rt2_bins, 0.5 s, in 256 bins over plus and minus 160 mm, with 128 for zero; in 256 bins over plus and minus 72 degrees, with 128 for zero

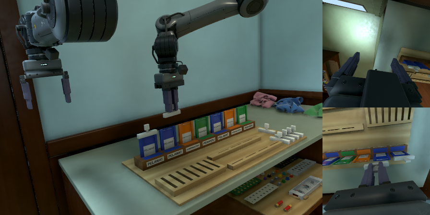R 418 -88 184, 0 0 -100, -9 100 0, 16. L 526 277 260, 0 0 -100, 0 -100 0, 94. Base. Camera -225 380 349, 82 -54 -20, -56 -82 -9

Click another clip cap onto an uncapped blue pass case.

0 132 144 104 128 128 121 255 128 128 128 128 128 128 0 128 128 128
